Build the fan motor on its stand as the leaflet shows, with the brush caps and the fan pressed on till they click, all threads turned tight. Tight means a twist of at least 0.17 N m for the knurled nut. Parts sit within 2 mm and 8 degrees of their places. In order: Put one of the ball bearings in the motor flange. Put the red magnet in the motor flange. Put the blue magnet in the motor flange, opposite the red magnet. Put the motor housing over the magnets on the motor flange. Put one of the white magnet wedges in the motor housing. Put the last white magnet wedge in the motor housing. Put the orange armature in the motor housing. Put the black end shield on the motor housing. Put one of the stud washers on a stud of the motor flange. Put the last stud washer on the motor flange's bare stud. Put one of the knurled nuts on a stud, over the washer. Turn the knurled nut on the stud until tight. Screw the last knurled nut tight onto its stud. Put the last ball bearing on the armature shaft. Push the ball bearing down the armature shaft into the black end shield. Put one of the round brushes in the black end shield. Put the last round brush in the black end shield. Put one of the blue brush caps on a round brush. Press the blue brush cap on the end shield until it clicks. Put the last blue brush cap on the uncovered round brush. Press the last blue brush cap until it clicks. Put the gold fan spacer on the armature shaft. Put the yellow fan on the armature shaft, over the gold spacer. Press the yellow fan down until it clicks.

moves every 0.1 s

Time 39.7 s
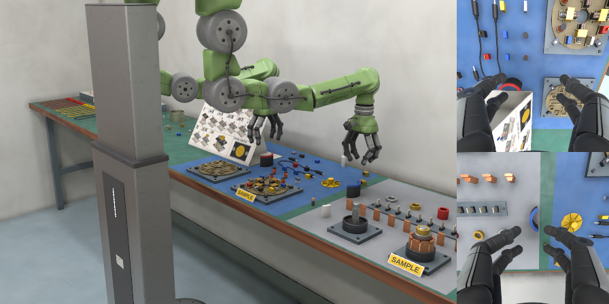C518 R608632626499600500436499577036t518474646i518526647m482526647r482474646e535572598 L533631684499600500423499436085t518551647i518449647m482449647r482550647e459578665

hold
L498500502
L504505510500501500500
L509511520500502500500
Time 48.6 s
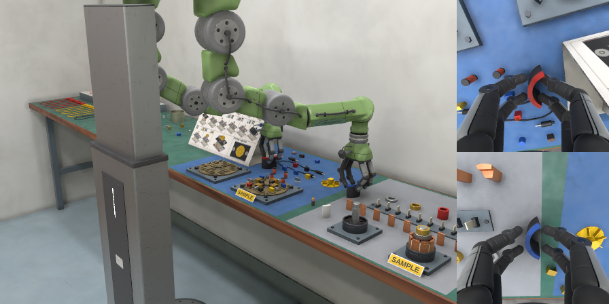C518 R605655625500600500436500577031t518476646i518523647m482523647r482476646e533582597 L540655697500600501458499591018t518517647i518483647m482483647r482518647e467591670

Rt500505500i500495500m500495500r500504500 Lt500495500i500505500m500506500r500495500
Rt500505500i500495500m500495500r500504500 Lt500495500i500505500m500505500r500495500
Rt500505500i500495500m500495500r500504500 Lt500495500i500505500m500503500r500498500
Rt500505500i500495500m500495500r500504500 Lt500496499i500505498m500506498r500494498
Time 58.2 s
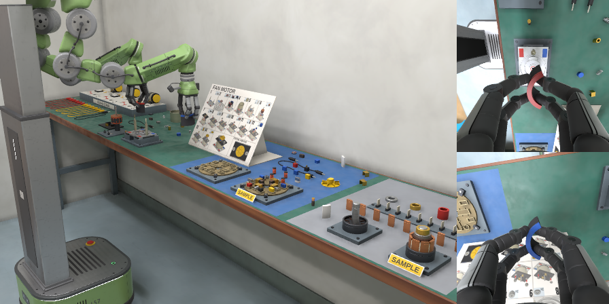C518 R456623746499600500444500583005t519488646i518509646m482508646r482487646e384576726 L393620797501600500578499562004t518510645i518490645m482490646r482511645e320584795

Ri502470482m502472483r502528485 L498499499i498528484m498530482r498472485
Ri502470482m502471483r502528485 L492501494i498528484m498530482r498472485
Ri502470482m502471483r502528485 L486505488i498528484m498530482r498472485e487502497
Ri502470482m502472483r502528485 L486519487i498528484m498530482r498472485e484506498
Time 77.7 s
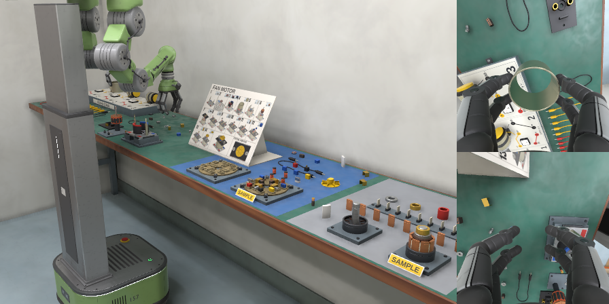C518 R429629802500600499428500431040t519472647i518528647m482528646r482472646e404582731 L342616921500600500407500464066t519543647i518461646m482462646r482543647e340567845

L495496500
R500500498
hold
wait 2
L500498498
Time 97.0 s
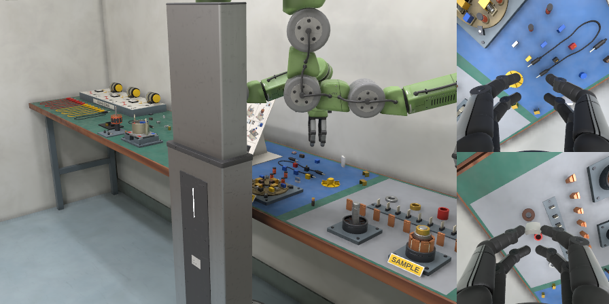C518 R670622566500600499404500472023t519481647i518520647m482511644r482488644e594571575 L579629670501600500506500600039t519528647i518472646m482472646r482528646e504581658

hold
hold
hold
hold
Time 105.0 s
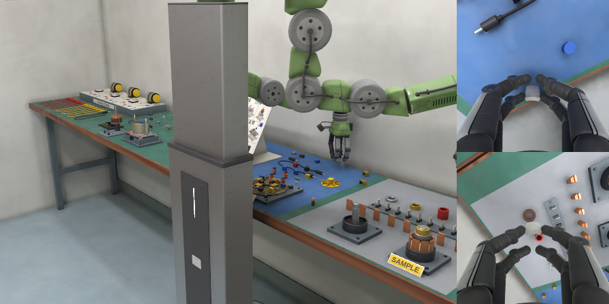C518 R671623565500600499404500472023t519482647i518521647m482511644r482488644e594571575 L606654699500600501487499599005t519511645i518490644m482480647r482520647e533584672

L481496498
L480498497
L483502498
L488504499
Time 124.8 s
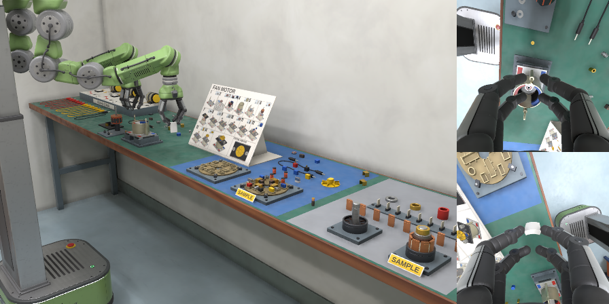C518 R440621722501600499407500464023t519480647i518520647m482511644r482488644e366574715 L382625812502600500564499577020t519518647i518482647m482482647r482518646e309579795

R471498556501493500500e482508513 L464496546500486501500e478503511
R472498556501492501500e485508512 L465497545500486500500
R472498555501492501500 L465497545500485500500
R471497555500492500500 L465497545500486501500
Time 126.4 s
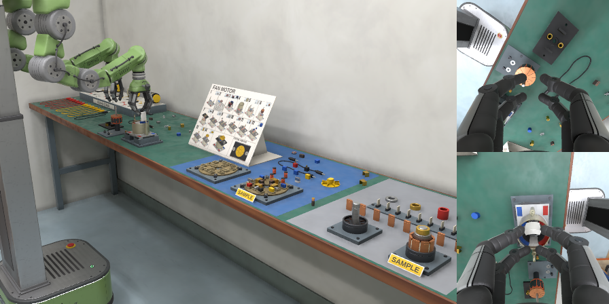C518 R397628794500600499422500437023t519480647i518520647m482511644r482488644e352582733 L354623848501600500531500595020t519518647i518482647m482482647r482518646e293580803

hold
hold
hold
hold
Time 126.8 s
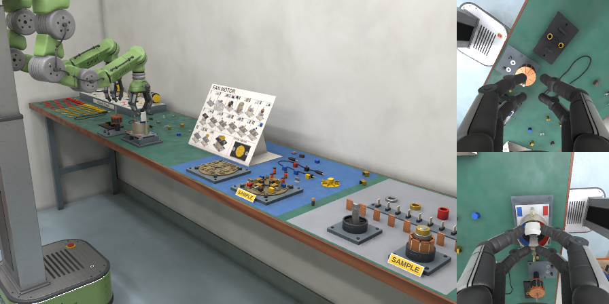C518 R397628794500600500422500437023t519480647i518520647m482511644r482488644e352582733 L354623848501600500531500595020t519518647i518482647m482482647r482518646e293580803

R499503500
R498506500
R498507500
R499507500
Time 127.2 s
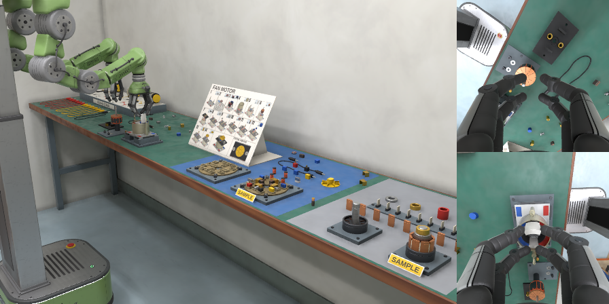C518 R397630794500600500422500437023t519480647i518520647m482511644r482488644e352583733 L354623848501600500531500595020t519518647i518482647m482482647r482518646e293580803

R500505499
R500503498
R500503498
R499505499
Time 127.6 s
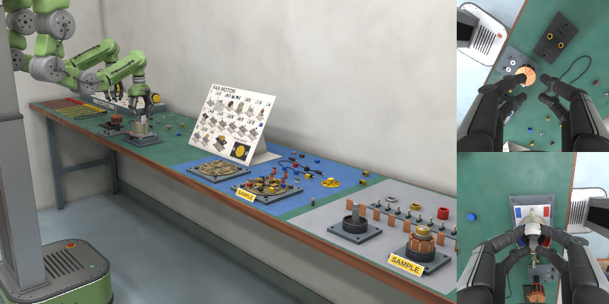C518 R397632794500600500422500437023t519480647i518520647m482511644r482488644e352584733 L354623848501600500531500595020t519518647i518482647m482482647r482518646e293580803

hold
hold
hold
hold
R500504499
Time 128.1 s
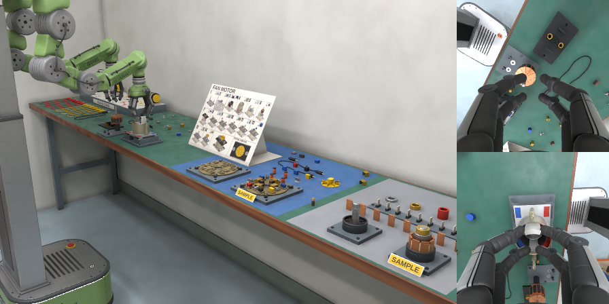C518 R397633794500600500422500437023t519480647i518520647m482511644r482488644e352584733 L354623848501600500531500595020t519518647i518482647m482482647r482518646e293580803

R500509499
R500510499
R499508499t500508498i500491498
R499504499
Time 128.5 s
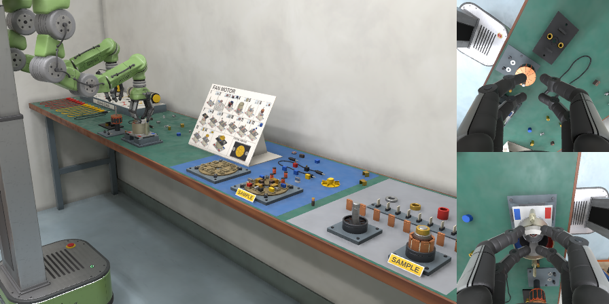C518 R397637794500600500422500437023t519481647i518520647m482511644r482488644e352586733 L354623848501600500531500595020t519518647i518482647m482482647r482518646e293580803

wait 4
R499500499
hold
hold
hold
Rt500503499i500495499
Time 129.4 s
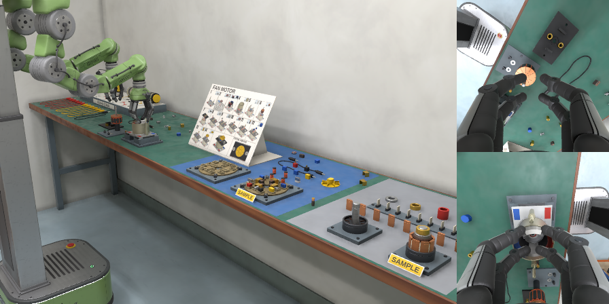C518 R397637794500600500422500437023t519482647i518521648m482511644r482488644e352586732 L354623848501600500531500595020t519518647i518482647m482482647r482518646e293580803

Rt500501500i500499500
Rt500499500i500501500m500501500r500499500
Rt500498500i500502500m500502500r500498500
R500500499t500498499i500502499m500503500r500497500
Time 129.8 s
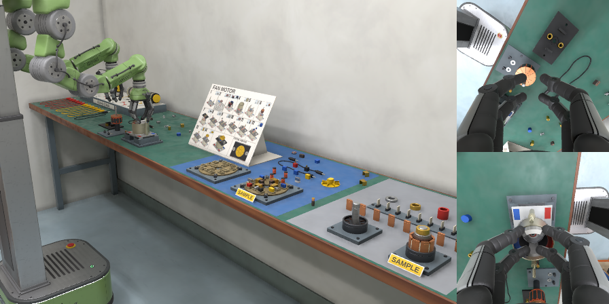C518 R397637794500600500422500437027t519480647i518523648m482512644r482488644e352586732 L354623848501600500531500595020t519518647i518482647m482482647r482518646e293580803

Rt500497499i500503499m500504500r500496500
Rt500497500m500508501r500493501
Ri500501500m500508502r500492502
Rm500507502
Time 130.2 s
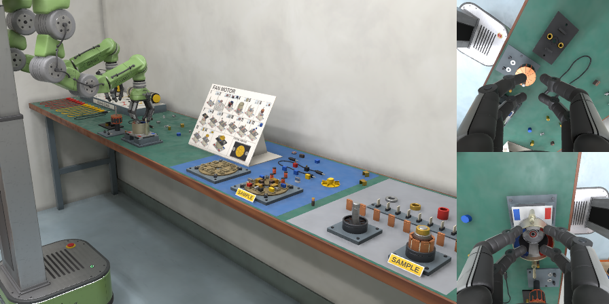C518 R397638794500600500422500437033t519477647i518525647m482519645r482481645e352586732 L354623848501600500531500595020t519518647i518482647m482482647r482518646e293580803

Ri500499500r500496502
hold
hold
Rr500499500
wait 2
R499486499 L505496492500501500500
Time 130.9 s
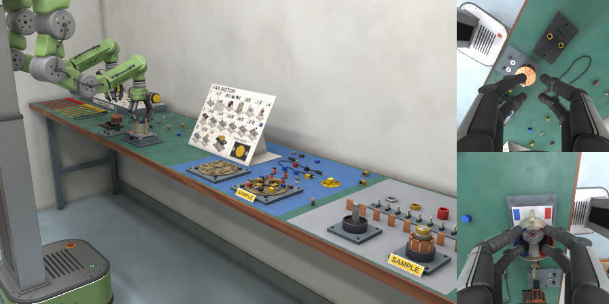C518 R397637794500600500422500437032t519476647i518524647m482523646r482476647e352586732 L354623848501600500531500595020t519518647i518482647m482482647r482518646e293580803

R501473496500501500500t500499500i500501500m500502501r500499500 L511493485500502500500
R511472481500504500500 L513493482500503500500
R523480464500507500500m500502500 L511495483500503500500
R530490453500512500500 L507497489
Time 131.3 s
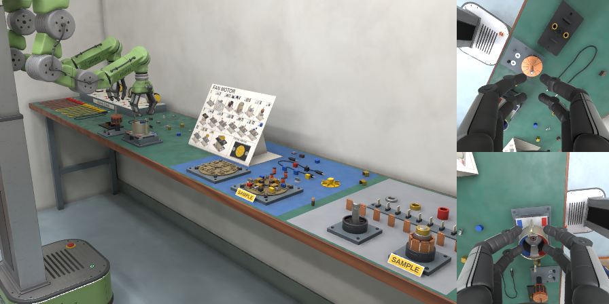C518 R402628787500600500419500442034t519475647i518525647m482525647r482476647e352582730 L358621842500600500534500594020t519518647i518482647m482482647r482518646e295578802

R532499449499515500500
R532506449499517500500
R532509450499519500500
R532512450499520500500
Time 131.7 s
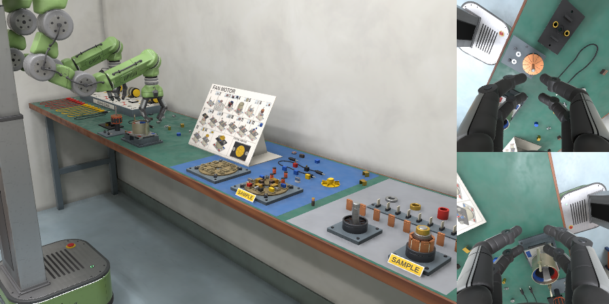C518 R417630763499600500406499466034t519475647i518525647m482525647r482475647e353583724 L359621841501600500534500594020t519518647i518482647m482482647r482518646e295578802

R532514450499520499500
R531515451499518499500
R529515454500517499500 L499499499
R522513465500514499500
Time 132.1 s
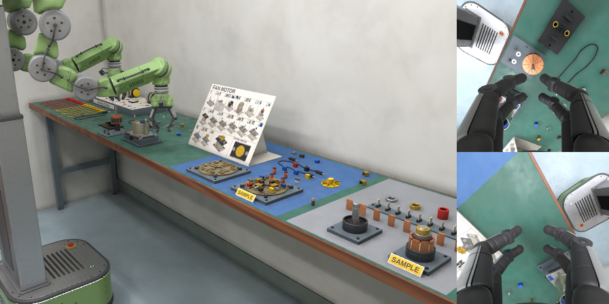C518 R430636744500600500400500492034t519475647i518525647m482525647r482475647e358586720 L359621841501600500534500594020t519518647i518482647m482482647r482518646e295578802

R515510477499510499500
R507506489499505500500
R501502496
hold
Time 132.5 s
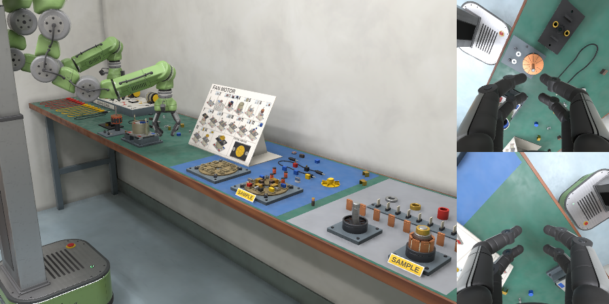C518 R433639740499600500400499498034t519475647i518525647m482525647r482475647e360587719 L359621841500600500534500594020t519518647i518482647m482482647r482518646e295578802

hold
hold
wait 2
R499499501
hold
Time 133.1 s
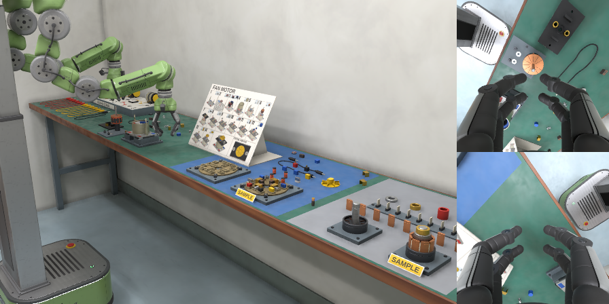C518 R433638740499600500400499498034t519475647i518525647m482525647r482475647e360587719 L359621841500600500534500594020t519518647i518482647m482482647r482518646e295578802

hold
hold
L499509500
L499520500
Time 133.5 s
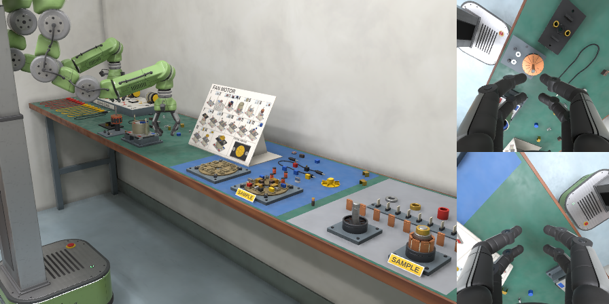C518 R433638740499600500400499498034t519475647i518525647m482525647r482475647e360587719 L359623841500600500534500594020t519518647i518482647m482482647r482518646e295579802

L499527500
L499527500
L499522500
L499514500
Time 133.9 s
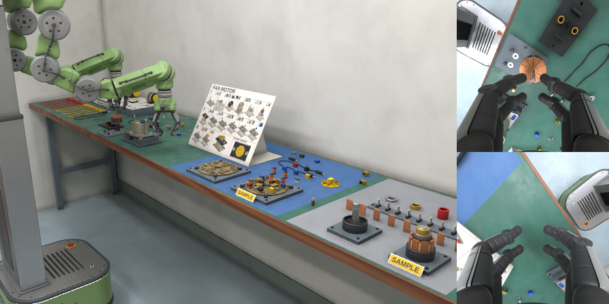C518 R433638740499600500400499498034t519475647i518525647m482525647r482475647e360587719 L359633841500600500534500594020t519518647i518482647m482482647r482518646e294584801

L499506500
hold
hold
Lt500497500i500503500m500503500r500498500
Lt500495500i500505500m500505500r500495500
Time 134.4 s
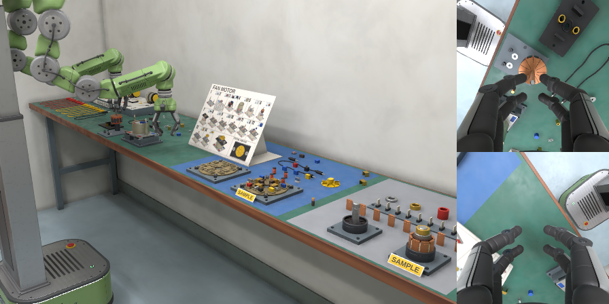C518 R433638740499600500400499498034t519475647i518525647m482525647r482475647e360587719 L359635841500600500534500594017t519517647i518483647m482483647r482517646e294585801

Lt500495500i500505500m500505500
Lt500495500i500505500m500505500r500495500
Lt500495500i500505500m500505500r500495500
Lt500495500i500505500m500505500r500495500
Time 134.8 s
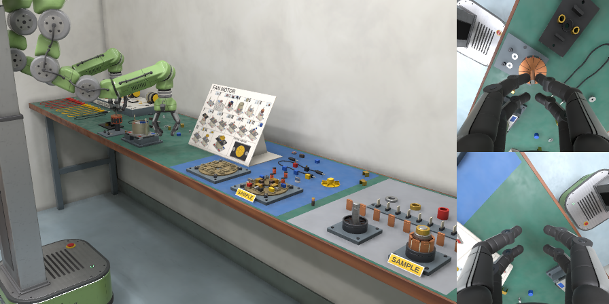C518 R433638740499600500400499498034t519475647i518525647m482525647r482475647e360587719 L359635841500600500534500594006t519510647i518488647m482489647r482511647e294585801

Lt500495500i500501500m500505500r500495500
L499500499t500500499i500500499m500506500r500495500
Lr500495500
Lt500490495i500516493m500512493r500488494
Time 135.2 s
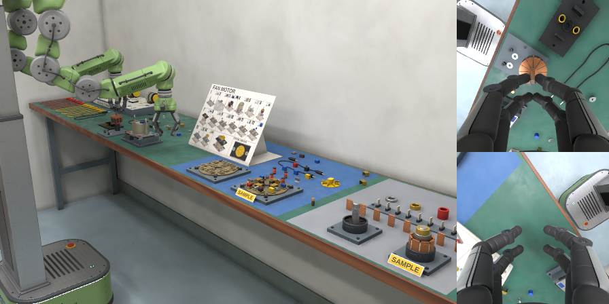C518 R433638740499600500400499498034t519475647i518525647m482525647r482475647e360587719 L359635841500600500534500594006t519510646i518489646m482494647r482507647e294585801

Lt500480491i500528486m500524485r500476486
Lt500473486i500535479m500532477r500468478
hold
Lm500531479r500470479
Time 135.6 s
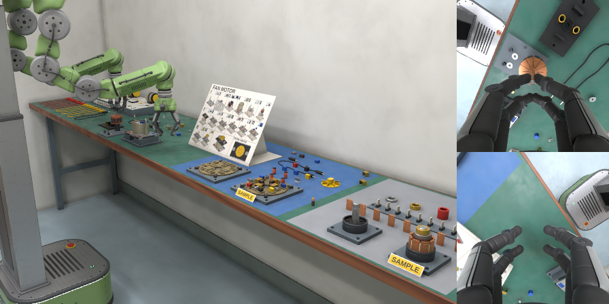C518 R433638740499600500400499498034t519475647i518525647m482525647r482475647e360587719 L359635841501600500534500594001t519508646i518490646m482495645r482505645e294585801

Lt500476486
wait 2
L499497500
L499494500
L499489500e502499501
Re500498500 L500482500
L500476499501501500500
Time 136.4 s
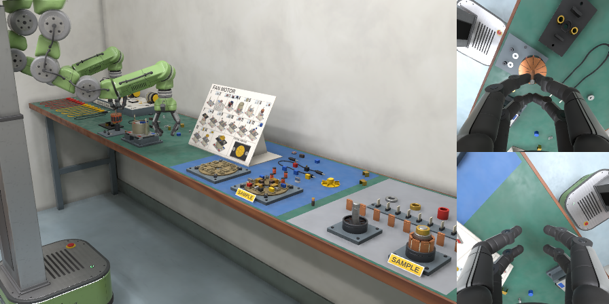C518 R433638740499600499400499498034t519475647i518525647m482525647r482475647e360587719 L359633841501600500534500594001t519508646i518490646m482495645r482505645e294584801

R499499499 L501470497501503500500
L504466492500504500500
L509463486500507500500
L517463477500510501500
